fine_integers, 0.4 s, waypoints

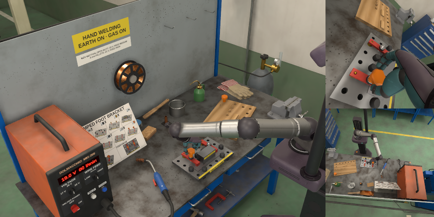R 510 337 107, 0 0 -100, -4 -100 0, 47, tips 15 16 124, 24 77 125, 7 78 125, -10 40 63, -21 38 57. Base. Camera -437 1335 1332, 63 -54 -57, -67 -74 -5
50985,33659,10670,31407,-598,-2,4668,1463,1556,12431,2370,7681,12503,658,7769,12539,-1001,3992,6251,-2148,3826,5658,0,0,0

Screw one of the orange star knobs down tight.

50981,33674,10714,29571,10626,-58,4615,1456,1621,12431,2365,7709,12500,653,7748,12539,-1003,4003,6522,-2043,3824,5904,-4,2,2
